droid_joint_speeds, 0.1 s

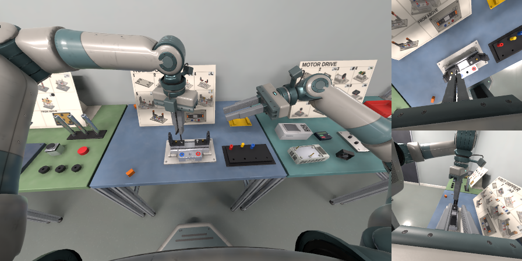R joints 53 63 -42 123 128 -55 -45, 479 -140 226, 0 94 -34, 100 0 0, 28. L joints 106 23 -92 117 105 -87 -108, 477 36 156, 0 0 -100, -37 -93 0, 5. Torso joints 650. Base. Camera 134 -6 524, 67 -4 -74, -6 -100 0

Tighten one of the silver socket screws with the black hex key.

[0.01, 0.00, 0.00, 0.00, 0.00, 0.00, 0.01, 0.78, 0.01, 0.00, 0.00, -0.01, 0.01, 0.00, -0.97, 0.97, -0.005, 0.000, 0.000, 0.00]
